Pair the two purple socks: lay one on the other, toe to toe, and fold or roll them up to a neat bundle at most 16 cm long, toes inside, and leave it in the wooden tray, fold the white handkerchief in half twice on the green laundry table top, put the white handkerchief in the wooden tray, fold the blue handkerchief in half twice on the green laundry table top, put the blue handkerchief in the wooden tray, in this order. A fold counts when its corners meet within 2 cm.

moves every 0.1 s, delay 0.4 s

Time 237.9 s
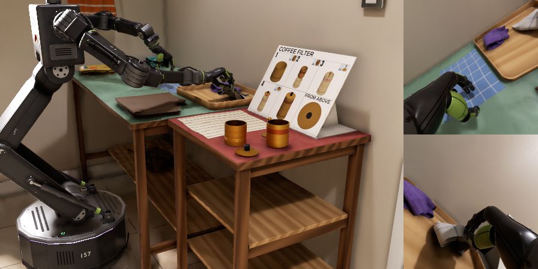C518 R530593715571568520558428539000t516542622i523558625m506557625r490542556l478542551e438563635 L451590783494598482412486454038t515480624i524427625m506427625r490460566l479461559e368527823

hold
hold
R493500498499501507500
R486503496497501514500
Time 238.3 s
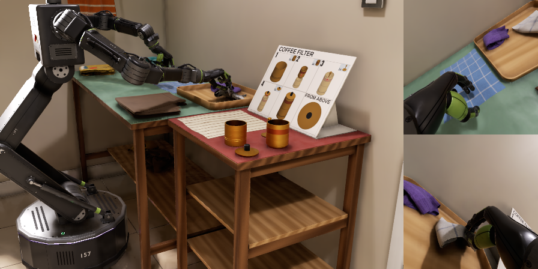C518 R528595715564574520565434537000t516542623i523558625m506557625r490542556l478542551e439561633 L451590783494598482412486454038t515480624i524427625m506427625r490460566l479461559e368527823

R484503495496501517500
R484503495496501517500i499487495
R484503496496501517500
R484503496495500518500
R485503496495500518500e508480501
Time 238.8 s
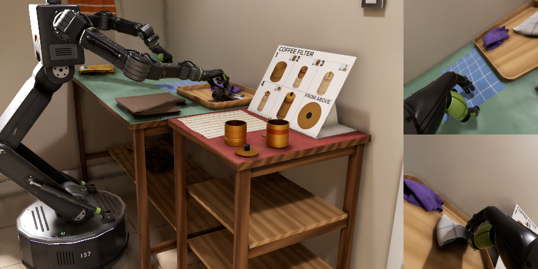C518 R523597713551584517576447538000t516542623i523558625m506556625r490542556l478542551e441555631 L451590783494598482412486454038t515480624i524427625m506427625r490460566l479461559e368527823

R486502497496500516500t502521491
R491501498497500510500
hold
hold
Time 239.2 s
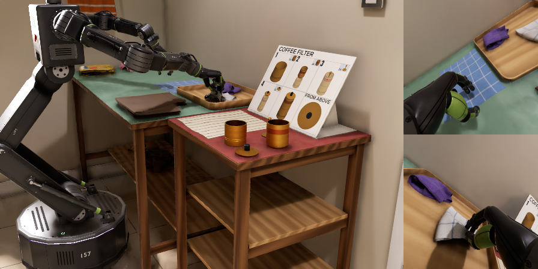C518 R516599711528595511587470540000t516542623i525557625m506556625r490542556l478542551e444547630 L451590783494598482412486454038t515480624i524427625m506427625r490460566l479461559e368527823

R499498500
hold
R499499500500500501500
R501502501499500503500
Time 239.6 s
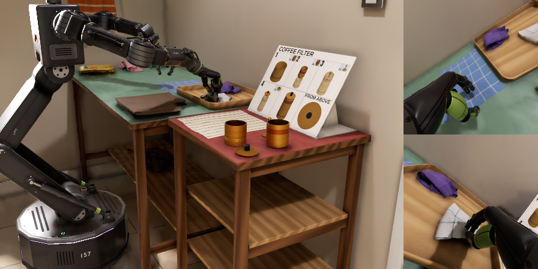C518 R513600710519598508589479541000t516542623i525557625m506557625r490542556l478542551e445545630 L451590783494598482412486454038t515480624i524427625m506427625r490460566l479461559e368527823

R503505502497500505500
R504507503497500506500
R504507502497500506500
R503506501497500505500
R501505502498500504500
R501506502499500504500
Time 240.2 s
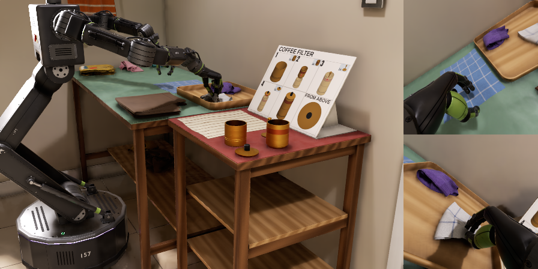C518 R514601710515599507590484541000t516542623i525557625m506557625r490542556l478542551e446545632 L451590783494598482412486454038t515480624i524427625m506427625r490460566l479461559e368527823

R501507501498500504500
R501504500
hold
hold
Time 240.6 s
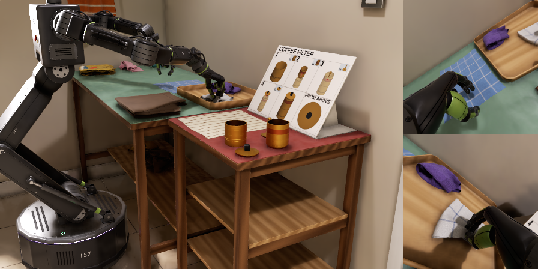C518 R515605711507600503591493541000t516541623i525557625m506556625r490542556l478542551e447545637 L451590783494598482412486454038t515480624i524427625m506427625r490460566l479461559e368527823

R498502500
R498502500500500501500t501514494i497492497m499493496r500499502l500499501
R497502499t499501499i498499499m500500499r500498506l500499503
R496502498t499491501i500505500m500506500l501497506
R496502498t499486501i500509500m501510501l501498507
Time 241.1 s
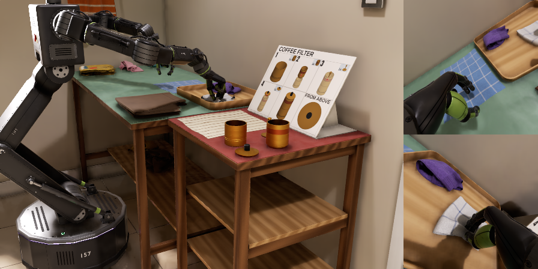C518 R516606712503600501591496541000t516541623i525557625m506556625r490542556l478542551e448545639 L451590783494598482412486454038t515480624i524427625m506427625r490460566l479461559e368527823

R496502498t499486501r500500502
R495501498t499483501i500510500m500510501r500500502
R495502498t500485501i500505500m500508500r500500502
R496502498t500487501m500507500r500500502
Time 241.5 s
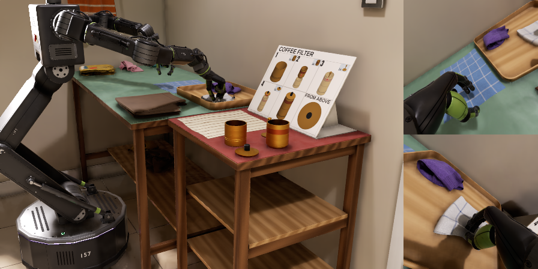C518 R515607711502600501591497541008t516537623i523560625m506560624r490540561l479539556e448545639 L451590783494598481412486454038t515480624i524427625m506427625r490460566l479461559e368527823

Rm500503500r500500502
R497502498t501504500i500499500m500497500
Rt501516498i500495499m500492498r500500499l500501498
R498502499t502524495i499491498m499488497r500500497l501500497
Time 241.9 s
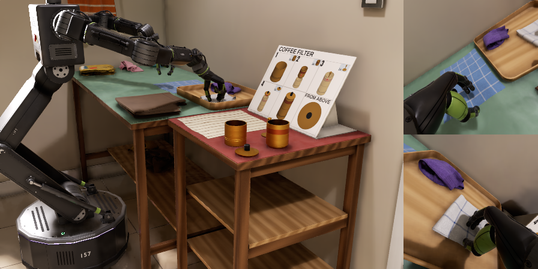C518 R514607711502600502591497541033t515523624i523570625m506571625r490540564l479539559e447545638 L451590783494598482412486454038t515480624i524427625m506427625r490460566l479461559e368527823

Rt502524493i499490497m499490496l501500497
Rt501511497i499494499m500494499r500500497l501501498
Rt500499501i500499501m500499501r500500497l500500498
Rt499495503i500500501m500501502l500500498
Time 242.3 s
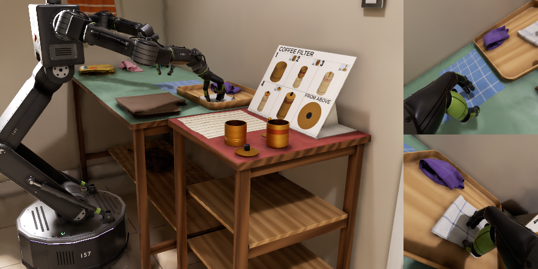C518 R514607711502600501591498541029t515525624i523568625m506569625r490540565l479539559e447545638 L451590783494598482412486454038t515480624i524427625m506427625r490460566l479461559e368527823

Rt499495502m500501501r500500497l500500498
Rt499495502l500501498
Ri501500501r499501499
Rt500495502i501501501m500501501r499501501l500501501
